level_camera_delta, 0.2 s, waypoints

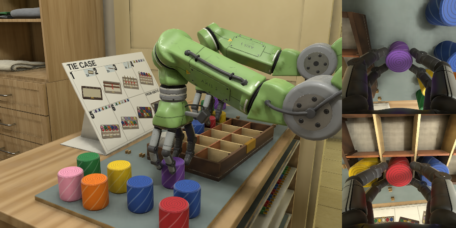R 119 305 1031, -2 100 1, -60 0 -80, 40, tips 19 -28 146, 18 28 146, -18 29 146, -18 -29 146. L 5 315 709, 0 100 0, -59 0 -80, 39, tips 18 27 147, 18 -28 147, -18 -29 147, -18 28 147. Base. Camera 386, 0 27 96, 100 0 0

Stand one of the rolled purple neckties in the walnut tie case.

R500497501500500500505t500497500i500502500m500503500r500498500 L500497500500500500484t500497499i500507499m500504499r500493499 B500500500
